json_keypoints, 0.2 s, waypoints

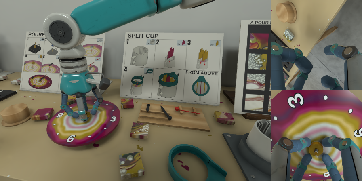R 491 -98 923, -1 0 -100, 26 97 0, 31, tips 0 -22 123, 22 0 123, 0 22 123, -22 0 123. L 481 203 1005, 50 -9 -86, -74 -57 -36, 32, tips 0 26 122, 19 0 91, 0 -20 123, -19 0 91. Base. Head -34 27. Camera 152 -50 1152, 74 -49 -45, -55 -83 0
{"right": {"points": [492.5, -98.2, 1042.5, 484.2, -122.9, 922.6, 497.4, -73.6, 922.4], "thumb": [0.0, -22.3, 122.7], "index": [21.8, 0.0, 122.6], "middle": [0.0, 22.2, 122.6], "ring": [-22.2, 0.0, 122.9]}, "left": {"points": [421.2, 214.0, 1109.1, 461.5, 188.2, 996.0, 500.1, 218.2, 1015.0], "thumb": [0.0, 25.9, 122.2], "index": [19.4, 0.0, 91.0], "middle": [0.0, -19.9, 122.9], "ring": [-19.4, 0.0, 91.0]}, "base": [0.0, 0.0, 0.000], "head": [-0.585, 0.471]}

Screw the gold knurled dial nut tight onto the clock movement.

{"right": {"points": [492.4, -99.2, 1042.0, 496.3, -124.0, 921.9, 486.1, -74.1, 922.1], "index": [21.9, 0.0, 122.5], "middle": [0.0, 22.3, 122.6], "ring": [-22.3, 0.0, 122.9]}, "left": {"points": [421.5, 213.7, 1108.9, 461.9, 188.1, 995.9, 500.1, 217.8, 1014.7], "thumb": [0.0, 24.9, 121.5], "index": [19.9, 0.0, 91.4], "middle": [0.0, -19.8, 122.4], "ring": [-19.9, 0.0, 91.4]}, "head": [-0.584, 0.471]}
